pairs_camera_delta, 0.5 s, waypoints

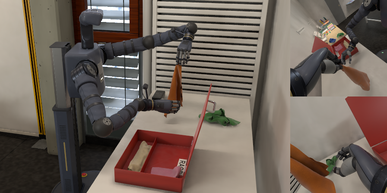R 167 34 1928, 61 -3 79, 79 11 -60, 32, tips 15 23 124, 21 71 125, 4 70 125, -13 70 122, -28 73 109. L 196 -196 1962, -15 95 28, 32 -22 92, 0, tips 15 -42 125, 23 -52 126, 4 -51 126, -12 -47 122, -28 -49 110. Base. Camera 1747, 0 -93 -38

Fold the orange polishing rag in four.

R: position x=+26 y=-13 z=+26 rotation rx=+1.3 ry=-5.7 rz=-2.3 grip=-13 thumb thumb_x=+0 thumb_y=+2 thumb_z=+0 index index_x=+0 index_y=-3 index_z=+1 middle middle_x=+0 middle_y=-2 middle_z=+0 ring ring_x=+0 ring_y=-1 ring_z=+0 little little_x=+0 little_y=-2 little_z=+0 | L: position x=+0 y=+0 z=+0 thumb thumb_x=+2 thumb_y=-23 thumb_z=-10 index index_x=-3 index_y=+14 index_z=-6 middle middle_x=+0 middle_y=+7 middle_z=-3 ring ring_x=+0 ring_y=+0 ring_z=+0 | base forward=+0 left=+0 turn_left=+0.0
